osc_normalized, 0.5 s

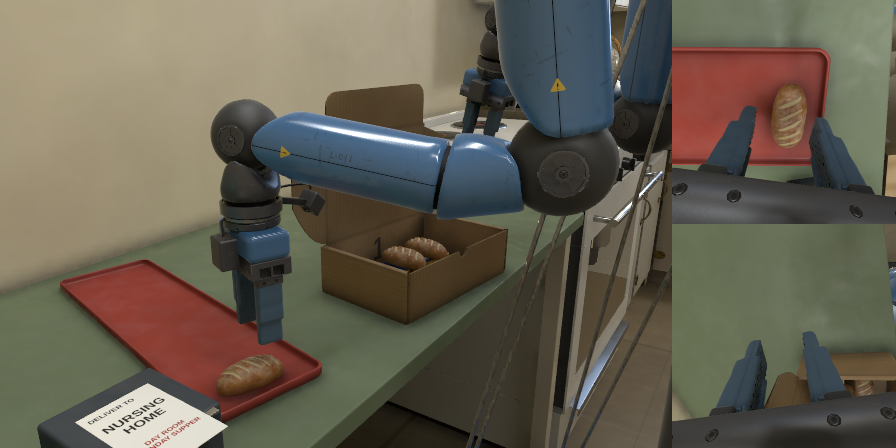R 407 -294 992, 24 -6 -97, -97 -1 -24, 36. L 302 332 856, 0 -1 -100, -97 23 -1, 52. Base. Camera -216 702 1172, 69 -66 -30, -70 -71 -2

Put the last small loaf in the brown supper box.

[0.000, 0.000, 0.000, 0.000, 0.000, 0.000, 0.23, -0.010, 0.077, -0.018, 0.000, 0.005, 0.068, -0.10, 0.000, 0.000, 0.000]
